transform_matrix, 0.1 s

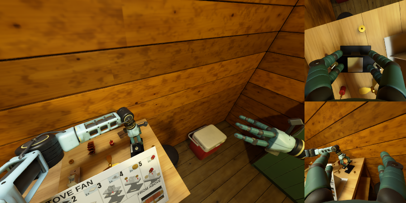R 438 -328 370, 60 80 -7, 73 -58 -37, 112, tips 19 -66 131, 19 66 131, -19 66 131, -19 -66 131. L 521 121 109, 6 -20 -98, -97 -26 -1, 57, tips 19 37 131, 19 -37 131, -19 -36 131, -19 36 131. Base. Camera 139 5 713, 78 5 -62, 7 -100 0
right matrix: 0.335 0.730 0.596 0.438 -0.168 -0.576 0.800 -0.328 0.927 -0.368 -0.070 0.370; gripper: 0.112; thumb: 0.019 -0.066 0.131; index: 0.019 0.066 0.131; middle: -0.019 0.066 0.131; ring: -0.019 -0.066 0.131
left matrix: 0.251 -0.966 0.064 0.521 -0.945 -0.259 -0.198 0.121 0.208 -0.011 -0.978 0.109; gripper: 0.057; thumb: 0.019 0.037 0.131; index: 0.019 -0.037 0.131; middle: -0.019 -0.036 0.131; ring: -0.019 0.036 0.131
base: 0.000 0.000 0.000

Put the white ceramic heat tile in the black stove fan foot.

right matrix: 0.334 0.730 0.596 0.438 -0.168 -0.576 0.800 -0.328 0.928 -0.367 -0.070 0.370
left gripper: 0.048; thumb: 0.019 0.032 0.131; index: 0.019 -0.032 0.131; middle: -0.019 -0.031 0.131; ring: -0.019 0.031 0.131
